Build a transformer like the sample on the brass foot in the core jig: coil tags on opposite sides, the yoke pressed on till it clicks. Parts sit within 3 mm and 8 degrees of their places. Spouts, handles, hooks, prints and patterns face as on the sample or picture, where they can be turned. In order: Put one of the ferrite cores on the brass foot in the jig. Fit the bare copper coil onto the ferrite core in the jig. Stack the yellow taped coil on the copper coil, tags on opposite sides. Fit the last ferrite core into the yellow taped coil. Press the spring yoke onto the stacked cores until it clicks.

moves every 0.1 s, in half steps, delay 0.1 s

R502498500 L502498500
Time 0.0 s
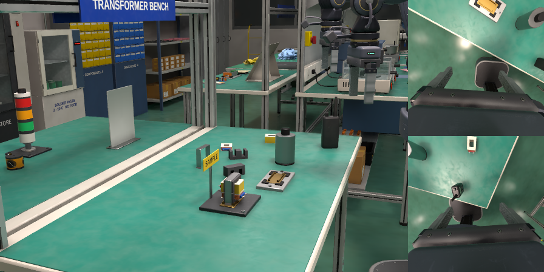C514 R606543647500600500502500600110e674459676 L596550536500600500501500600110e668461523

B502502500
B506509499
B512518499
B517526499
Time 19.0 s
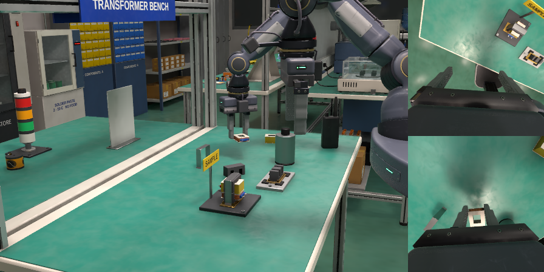C514 R525590602500600500594500535037e584480601 L542550465500600500505500600110e613461450

R523486422500464498500
R523486422500466500500
R523488420500466500500
R523488420498464500500
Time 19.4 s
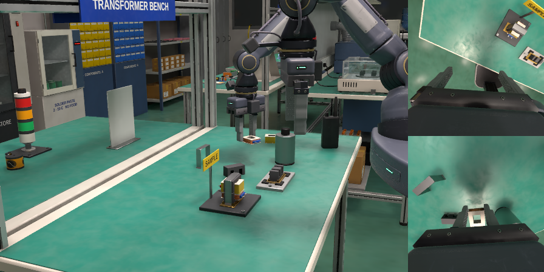C514 R530587585500600500581500558037e587476596 L542550465500600500505500600110e613461450

R523490420498464500500
R521490423500464500500
R523492418500464500500
R523496418500464500500e495500476
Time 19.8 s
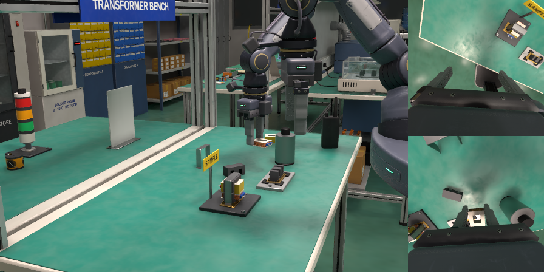C514 R535585568500600500562500578037e588473590 L542550465500600500505500600110e613461450

R525500420500466500500
R523506422498470500500
R518516437498480500500
R513526457500490500500
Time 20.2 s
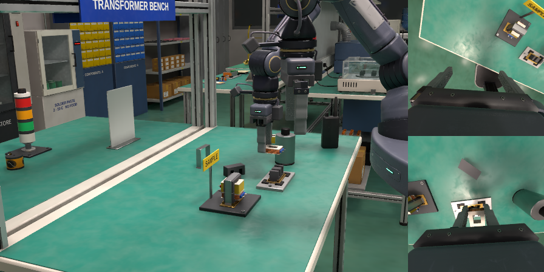C514 R539587550500600500542500591037e587473583 L542550465500600500505500600110e613461450

R509526477
R504518494
R502510502
hold
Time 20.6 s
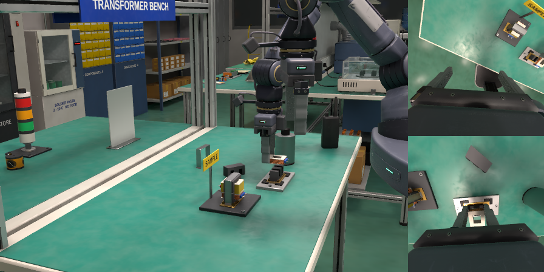C514 R540592546500600500539500592037e584476579 L542550465500600500505500600110e613461450

R502498502
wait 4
R502504500
R502510500
R502518500
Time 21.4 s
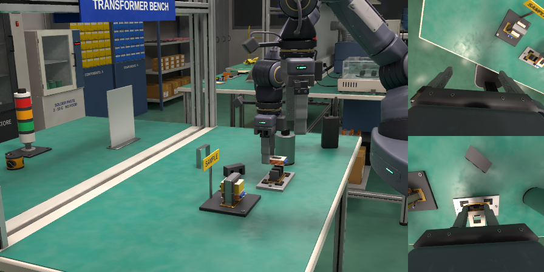C514 R540592546500600500540500592037e583476579 L542550465500600500504500600110e613461450

R502524500
R500526500
R502526500
R502518502
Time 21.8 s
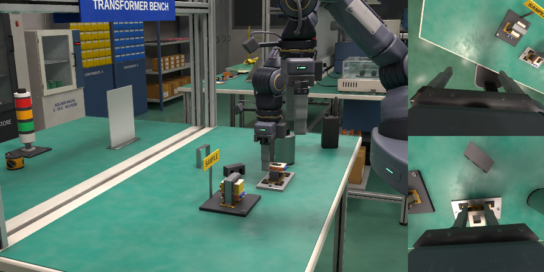C514 R540597546500600500540500592037e581479577 L542550465500600500505500600110e613461450

R502510502
hold
hold
R502500500500500500514
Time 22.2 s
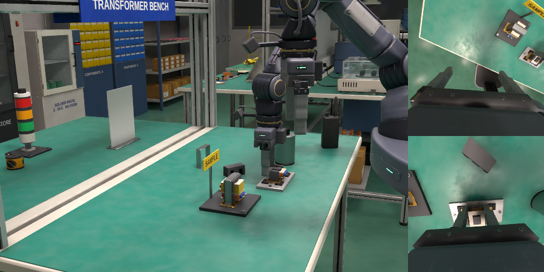C514 R540600546500600500540500592037e579480576 L542550465500600500505500600110e613461450

hold
hold
hold
hold
hold
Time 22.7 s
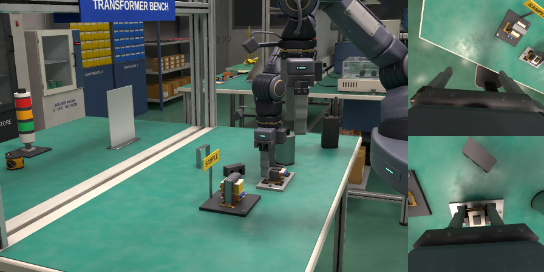C514 R540601546500600500540500592051e579481576 L542550465500600500505500600110e613461450

R502496502
R502486502
R500476502
R498464504
R493456514500500500507
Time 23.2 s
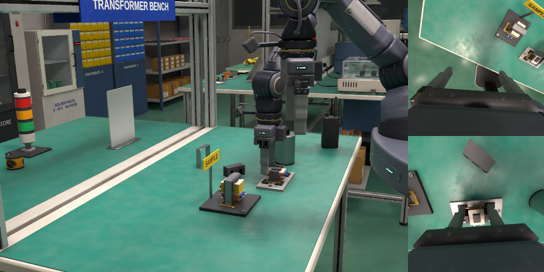C514 R540598546500600500540500592051e580479577 L542550465500600500505500600110e613461450

R484458541500498500500
R478466567
R479478587500496500500
R486484599500494500500
